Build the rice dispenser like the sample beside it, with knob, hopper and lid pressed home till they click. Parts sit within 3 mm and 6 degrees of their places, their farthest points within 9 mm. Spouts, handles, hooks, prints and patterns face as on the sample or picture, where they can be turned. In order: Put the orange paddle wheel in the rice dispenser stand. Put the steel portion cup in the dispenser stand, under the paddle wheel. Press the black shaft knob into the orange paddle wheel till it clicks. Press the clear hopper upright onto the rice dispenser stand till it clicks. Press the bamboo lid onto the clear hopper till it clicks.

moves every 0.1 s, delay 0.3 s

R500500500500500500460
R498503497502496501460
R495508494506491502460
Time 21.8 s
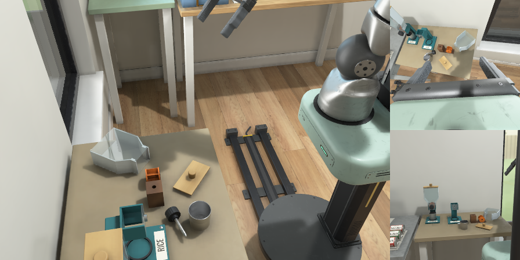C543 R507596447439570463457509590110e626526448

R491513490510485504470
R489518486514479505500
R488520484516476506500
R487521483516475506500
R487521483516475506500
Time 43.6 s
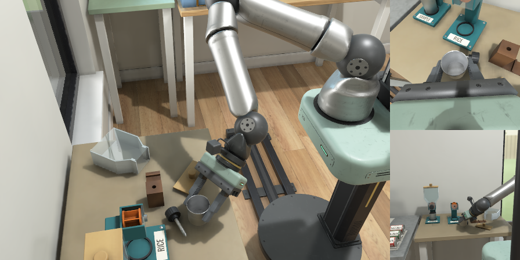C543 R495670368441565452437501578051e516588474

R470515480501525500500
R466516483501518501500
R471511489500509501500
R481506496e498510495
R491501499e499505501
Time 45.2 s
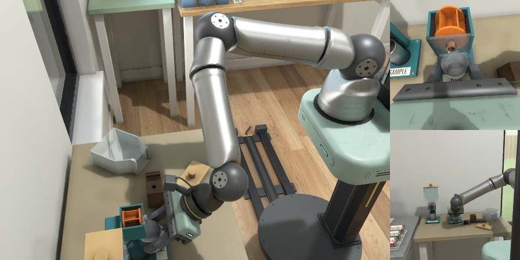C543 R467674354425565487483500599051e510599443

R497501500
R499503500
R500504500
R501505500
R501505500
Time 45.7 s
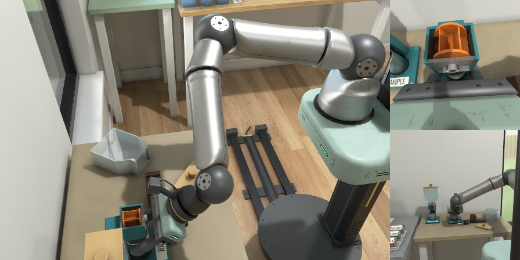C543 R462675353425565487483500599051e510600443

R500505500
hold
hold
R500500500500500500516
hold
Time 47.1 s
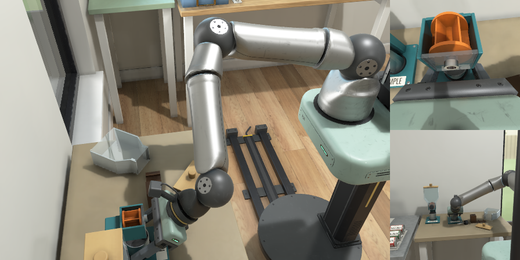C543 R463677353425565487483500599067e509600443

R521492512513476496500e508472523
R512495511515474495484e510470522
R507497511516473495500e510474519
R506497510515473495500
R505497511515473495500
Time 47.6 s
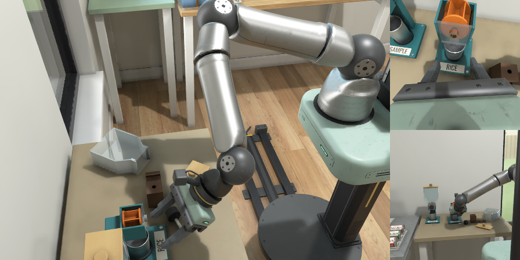C543 R478672358433570477455485588067e513587453

R505498512515473496500
R505497512515473496500e511480507
R505497512516473495500e509486506
R505498513516473495500e505492506
R505497513515472496500e502499508
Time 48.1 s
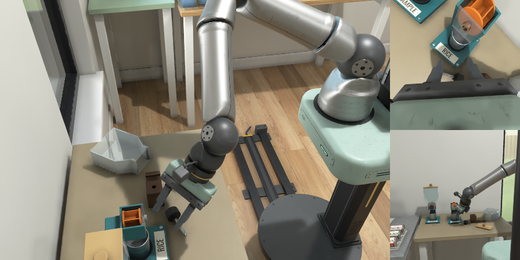C543 R481670365454583470417470546051e519574459

R505498514515472496500e499505508
R505499514516473496500e496508505
R504502513516473496500
R503505512514475496500
R501511508510482497500
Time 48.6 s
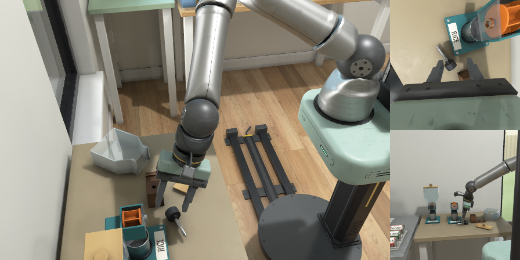C543 R483669372475594478405472490051e520574463

R499513504506490498500
R499509501
R500503500
hold
hold
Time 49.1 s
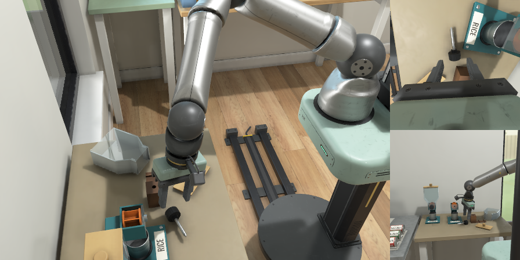C543 R484673376486599490413483454051e517579461

R498508499500499500491
R497517498
R497521497
R497520497
R498516499
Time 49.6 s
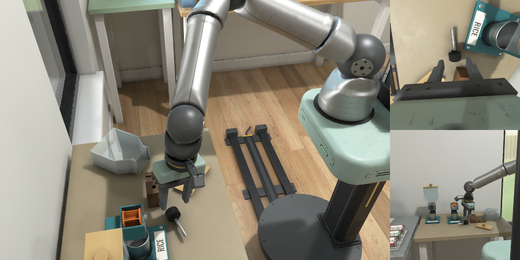C543 R484676376486599490413483453042e516581460

R499511499
R499504499
hold
hold
R500500500500500500477
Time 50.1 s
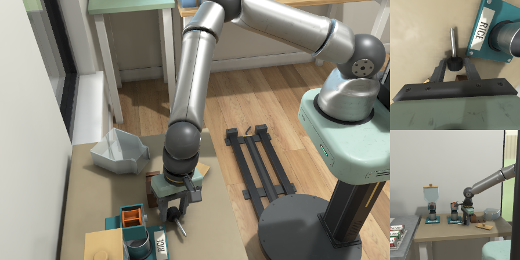C543 R483684375486599490413483453042e514585458

hold
hold
hold
hold
hold
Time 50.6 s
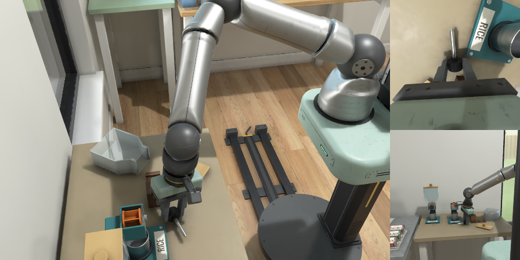C543 R483685375486598490413483453032e514585458

R501486500499503499500
R502473499499507498500e505489506
R505471495498515495500e505490503
R508477492496524491500e504491499
R509483492495527490500e503493499
R509487492495528490500
R508491491496528490500
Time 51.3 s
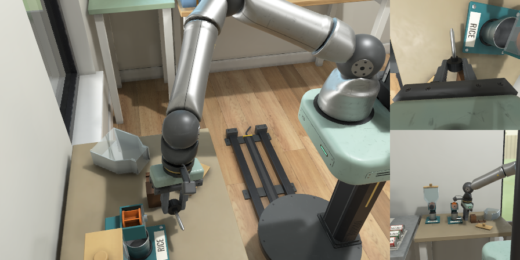C543 R485673373491599489404489475032e516580459

R509491491496527490500
R509491491495527490500
R508490491495528490500
R508491491495528490500
R508491491495527490500
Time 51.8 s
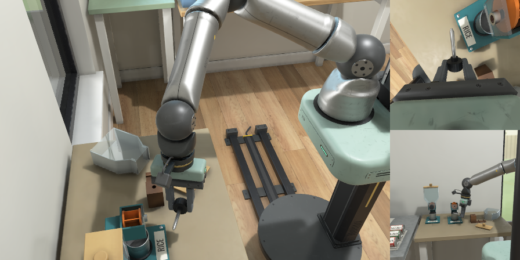C543 R490667368503598482405508529032e517578458

R508491491496527490500
R507491491496528490500
R507491490495528490500
R505490490495528490500
R503490490496527491500
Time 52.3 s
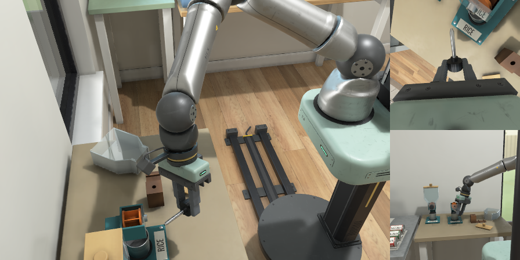C543 R494662363509595470436528572032e520573459

R499491490496525491500
R492494492497517494500
R487497495498509497500
R492499497
R497499499500501500500
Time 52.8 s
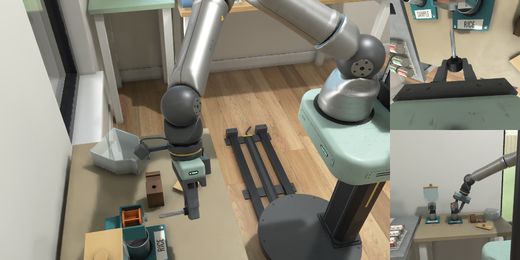C543 R494657358507591459481542589032e522568459

hold
hold
R500501501
R498501500
R495501499
R492501499
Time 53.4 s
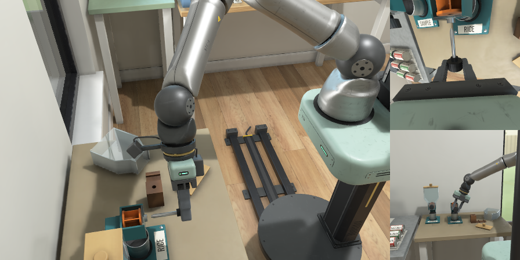C543 R492657357507591458484542589032e522569458

R491500498
R490500498
R487500498
R484500497
R483500497
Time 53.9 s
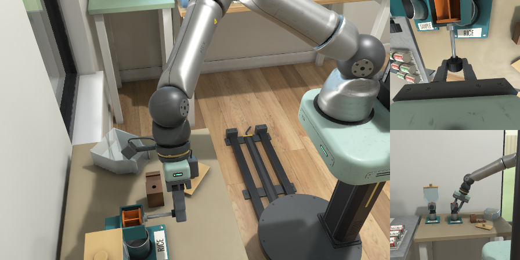C543 R488657356507591458484543589032e520572457

R483500497500501500500
R485500498
R488500498
R490500499
R491500499
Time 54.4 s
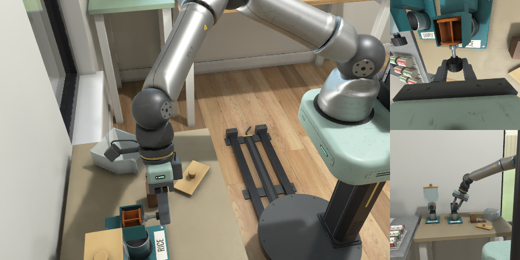C543 R479657355507591458485542589032e517577454

R490500499
R488500498
R487500498
hold
hold
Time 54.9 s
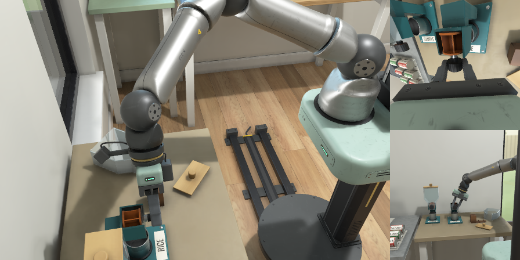C543 R477657354509591459485542589032e516579453

R493500499
R497501500
R498500500
R498501501500501502516
hold
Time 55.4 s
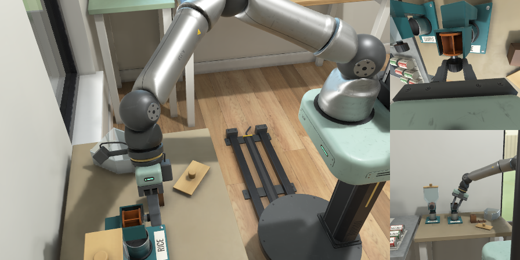C543 R477657354508591459484542589032e516578453

hold
hold
hold
hold
R499487505
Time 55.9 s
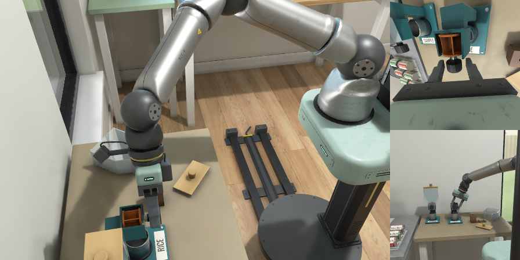C543 R476658355507591458484542589048e517578453

R497476514500501499500
R493476528502503495500
R488485539504506491500
R485498545506509489500
R484508547507511487540e494518518
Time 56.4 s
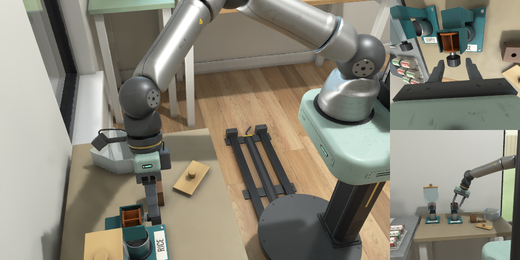C543 R474650361508591460488541590048e519574458

R484513548508511486540e491524516
R483514549508511486540
R484513548508511486512
R483513548508511486500e492525507
R483513548508511486500e491529506
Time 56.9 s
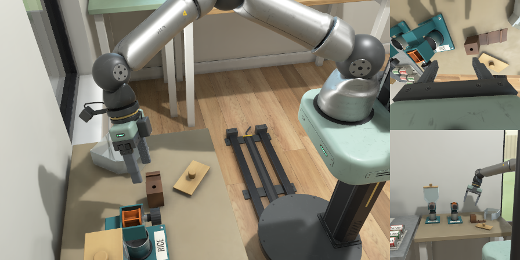C543 R466653388524592468515529595088e517582467

R484513547508511486500
R486515544507511486500
R490518539507510488500
R497518523505506492500
R504516506
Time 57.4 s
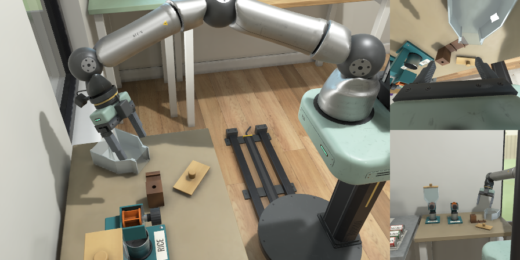C543 R457660414542587474541507591090e512596468

R504510500
hold
hold
R500500499
R501501499500500500488
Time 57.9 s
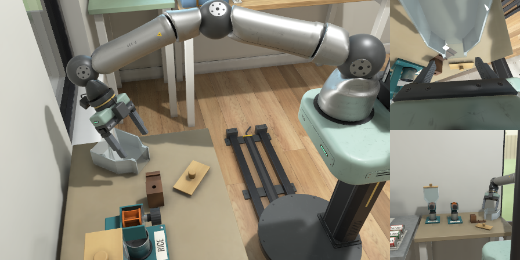C543 R457667420547585475546500589090e511601468

R505509497
R509517495
R512522494
R513523494
R510518495
R506511497
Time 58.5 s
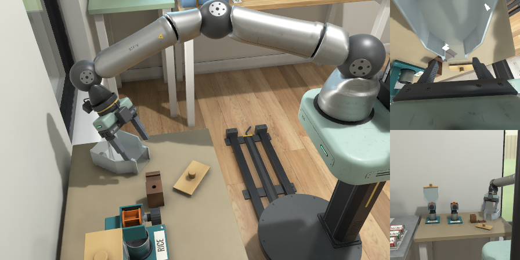C543 R459672418547585476546500589078e512602470

hold
hold
R500500499500500500467
hold
R500500500
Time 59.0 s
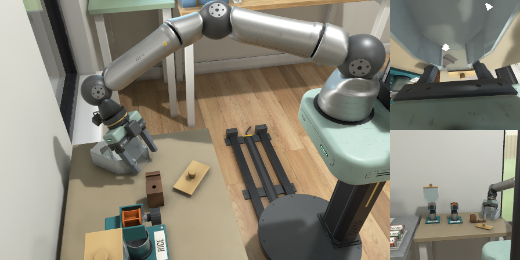C543 R463679417547585475546500589078e512603472

hold
hold
hold
R500487499
R500473497501499502500
R500464488502497509500
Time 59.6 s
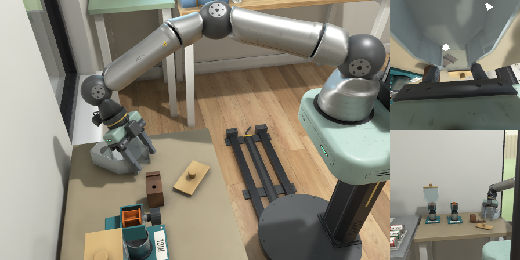C543 R463679416547585475546500589063e512603472

R500461479503495516500
R501461473504494521500
R501464469503493524500
R500465467503492524500
R500464466504492524500
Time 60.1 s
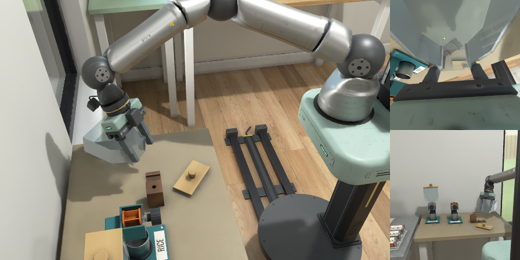C543 R464661408529594482539505592063e517584471

R500464465504492525500
R501464465504492526500
R500466465504491526500e523465478
R500468463504491526500e523470475
R500474462504491527500e524472471
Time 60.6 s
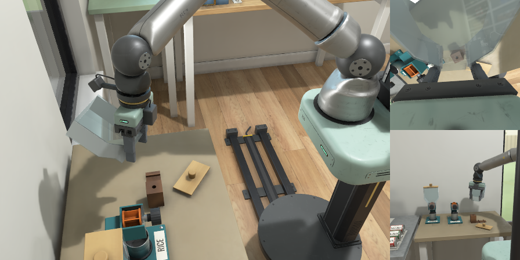C543 R464641389484598490519513597063e529560462

R501481462505491528500e522476467
R501495463505492527500
R501509464504492526500
R502525468503493523500
R502536474503494519500e483521470
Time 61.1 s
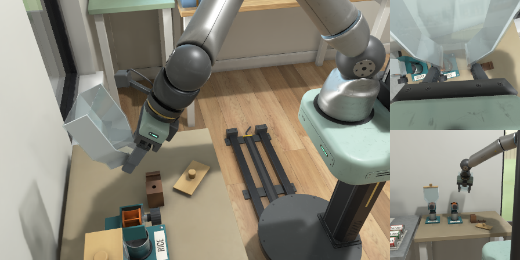C543 R464630368439579491496508600063e540547445

R501541479502495515500
R501539484501496511500
R501530491501498507500
R500520497
R500510500
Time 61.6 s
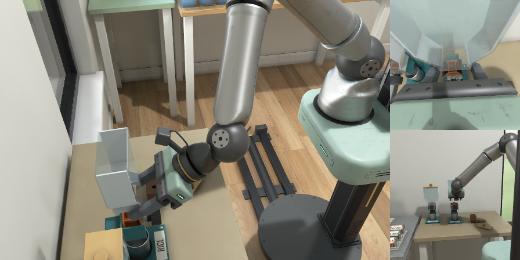C543 R465646355419557487484500599063e535554431

hold
hold
hold
R500500500503499498500
R500501499505499496500
R500502499503500497500
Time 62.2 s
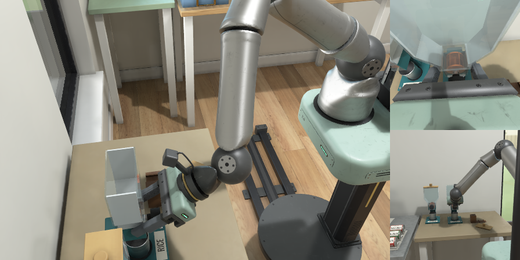C543 R465654353417553486483499599063e530561426

R500502500501500499500
R501501502
R503501504
R502501503498500502500
R501502501497500503500
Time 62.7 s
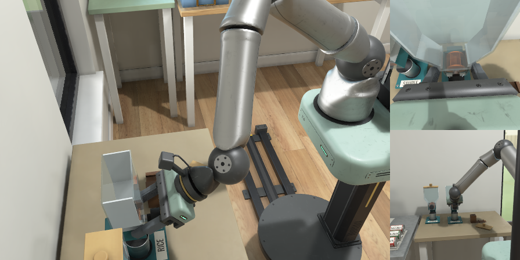C543 R465655353419557488482495598063e530561426

R500503500497500503500
R500504500497500502500
R500507500
R500510500
R500515500
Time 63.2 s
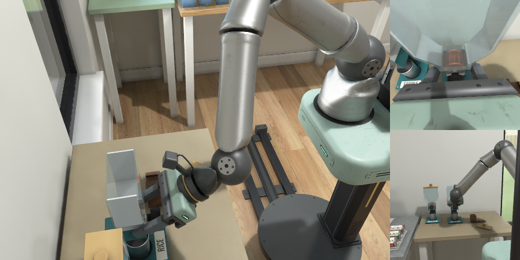C543 R466656353417553486482499598063e529563426

R501518500
R501519501
hold
hold
R501511501
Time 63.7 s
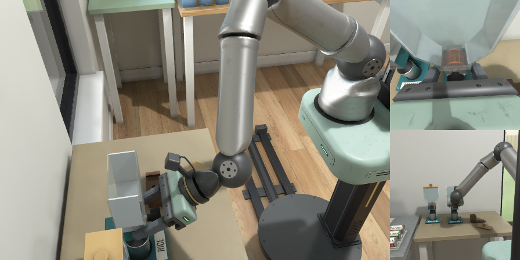C543 R465656353415551485483500598063e528564425

R501504500
R501502500
R500502500501500498519
hold
hold
R501500500500500499500
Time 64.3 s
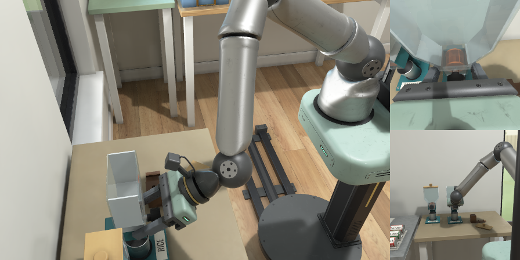C543 R465656353416552485483500598063e528563426

hold
hold
R510493502
R521487505
R532484510500501499500
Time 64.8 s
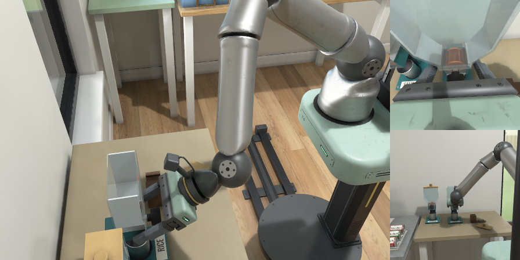C543 R466657353416553485482500598082e528563426

R537486516500501497500
R536495527501502494500
R532507536501503491468
R528514540501503489500
R526515542501503488500
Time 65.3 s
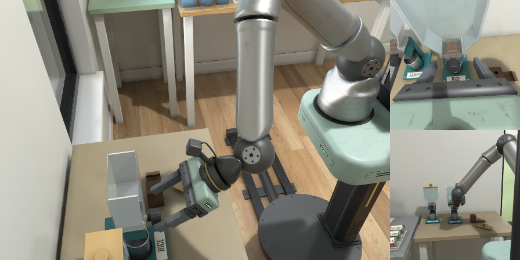C543 R481650359418555486483500599082e538551431

R522515544501504488500e510488525
R518516546502504487500
R512517547502504487500
R507518547501504487500
R503521544501504488500
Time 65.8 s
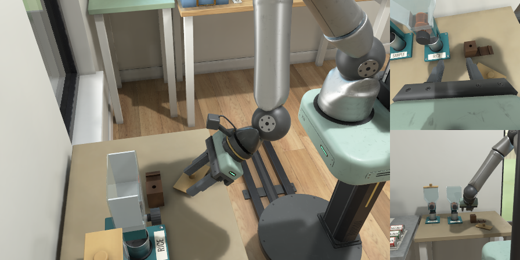C543 R495657383431572492490501599050e544543444

R500523538501503489500
R498521523501502493500
R497517509
R498510501
hold
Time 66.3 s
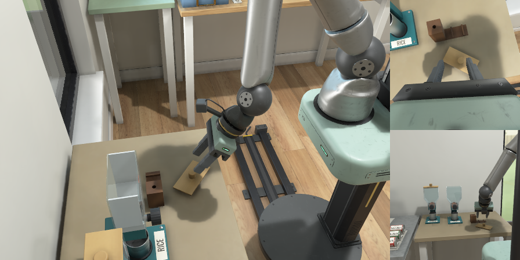C543 R497667404447585497496501600050e545542453

hold
R497507499500500500485
R495515499
R495520500
R495519500
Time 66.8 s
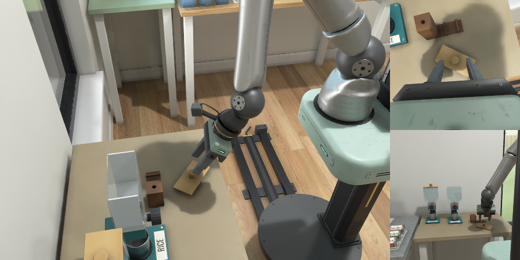C543 R497672407448586498497500600050e540547454

R496514500
R497509500
hold
R500501499
hold
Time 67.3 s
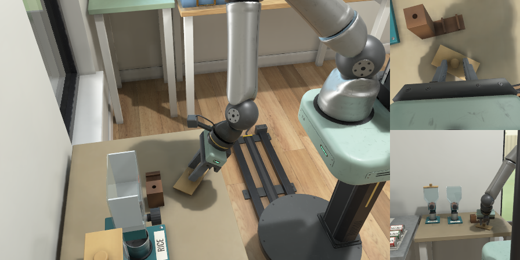C543 R494682407449586498497500600035e532555455

R500500500500500500472
hold
hold
hold
hold
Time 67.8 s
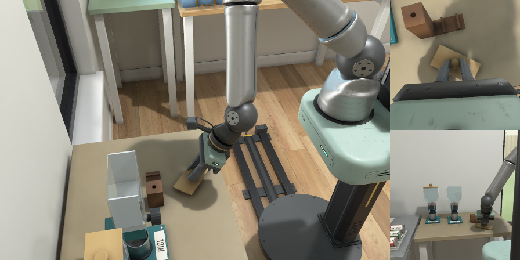C543 R494682406448586498497500600019e532555455

hold
R500487499e510489501
R500472497500499500500e523476500
R500461490500496500500e533469495
R498456482500493500500e537468491
R497456476501491500500e537472490
R497457472500489500500e533477492
